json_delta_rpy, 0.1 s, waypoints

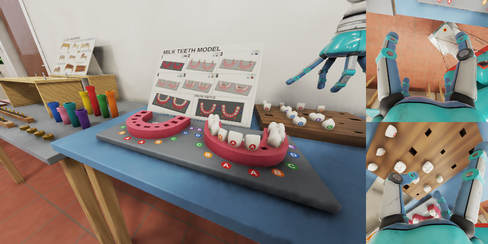R 278 -580 933, 0 1 -100, -62 78 1, 49, tips 0 -31 123, 95 0 110, 0 31 123, -92 0 112. L 391 91 1091, 0 0 -100, 0 -100 0, 126, tips 0 73 123, 73 0 123, 0 -73 123, -73 0 123. Base. Head -29 23. Camera 159 -44 975, 81 -44 -39, -48 -88 0

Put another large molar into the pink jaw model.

{"right": {"position": {"x": -1.3, "y": -0.7, "z": -23.2}, "thumb": {"thumb_x": 0.0, "thumb_y": -0.2, "thumb_z": -0.1}, "index": {"index_x": 2.0, "index_y": 0.0, "index_z": -2.0}, "middle": {"middle_x": 0.0, "middle_y": 0.1, "middle_z": -0.1}, "ring": {"ring_x": -3.9, "ring_y": 0.0, "ring_z": -3.9}}, "left": {"position": {"x": -0.1, "y": -0.2, "z": -0.3}, "rotation": {"roll": 0.0, "pitch": -0.1, "yaw": 0.0}}, "base": {"forward": 0.3, "left": 0.0, "turn_left": 0.0}, "head": {"pan": 0.1, "tilt": 0.4}}
